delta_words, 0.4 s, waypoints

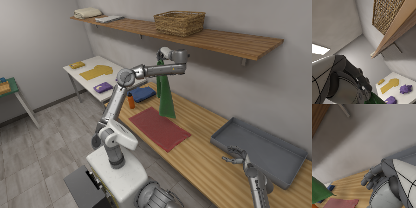R 336 850 641, -73 29 62, 65 0 76, 63, tips 12 11 134, 25 90 135, 7 91 135, -11 91 131. L 0 453 1166, -38 74 55, 43 67 -61, 0, tips 19 -50 132, 27 -61 136, 6 -61 135, -11 -54 132. Base. Camera 1131, -5 58 81, 100 9 0

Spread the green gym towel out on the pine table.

R right 0 open 1t500500500i500499500m500499500r500499500 L right 27 down 1 near 25 tipaway 0t502476487i495519492m500510495r500500500 B499528503
